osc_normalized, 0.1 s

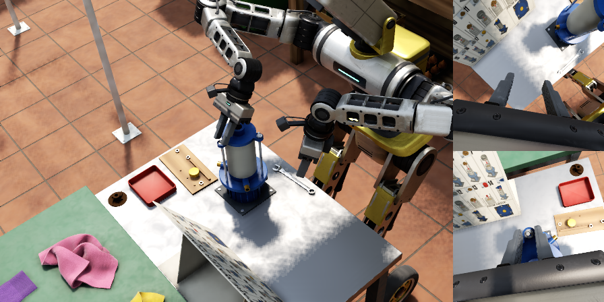R 448 -151 280, 53 0 -85, -1 -100 0, 22. L 388 114 337, 15 -21 -97, -80 -59 0, 50. Base. Camera 1080 853 1438, -38 -59 -71, -78 62 -10

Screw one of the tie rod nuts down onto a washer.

[-0.004, -0.005, 0.058, 0.000, 0.000, 0.000, 0.68, 0.000, 0.000, 0.000, 0.000, 0.000, 0.000, 0.09, 0.000, 0.000, 0.000]
